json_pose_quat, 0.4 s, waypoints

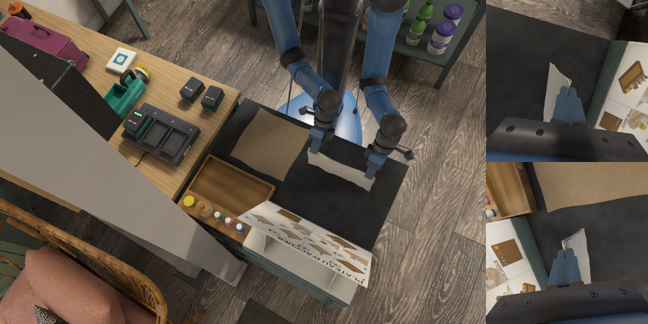R 484 173 994, 44 0 -90, -90 2 -44, 3. L 487 389 995, 44 0 -90, 90 -2 44, 3. Base. Camera 1029 385 2278, -27 -31 -91, -49 86 -14
{"right": {"position": [0.484, 0.173, 0.994], "rotation": [0.162, -0.682, 0.695, -0.159], "gripper": 0.003}, "left": {"position": [0.487, 0.389, 0.995], "rotation": [0.161, 0.696, 0.681, 0.161], "gripper": 0.003}, "base": [0.000, 0.000, 0.000]}

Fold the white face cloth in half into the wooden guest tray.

{"right": {"position": [0.487, 0.164, 1.009], "rotation": [0.186, -0.676, 0.688, -0.189], "gripper": 0.004}, "left": {"position": [0.491, 0.381, 1.009], "rotation": [0.190, 0.688, 0.675, 0.185], "gripper": 0.005}}
